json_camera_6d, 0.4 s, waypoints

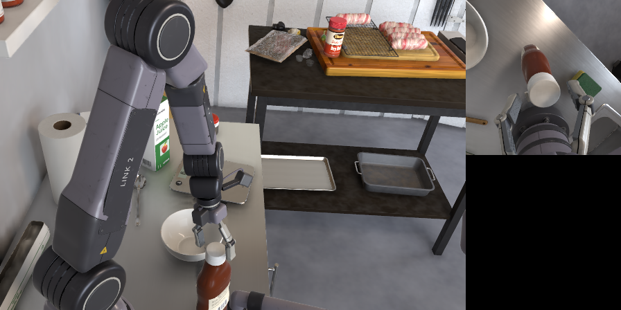R -34 175 888, 7 85 53, 82 25 -52, 60. Camera 894, 7 -79 -61
{"arm": {"position": [-0.034, 0.175, 0.888], "rotation": [0.572, -0.470, 0.672, 0.817, 0.253, -0.518], "gripper": 0.060}}

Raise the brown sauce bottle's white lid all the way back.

{"arm": {"position": [-0.034, 0.177, 0.890], "rotation": [0.572, -0.472, 0.671, 0.817, 0.253, -0.518], "gripper": 0.060}}
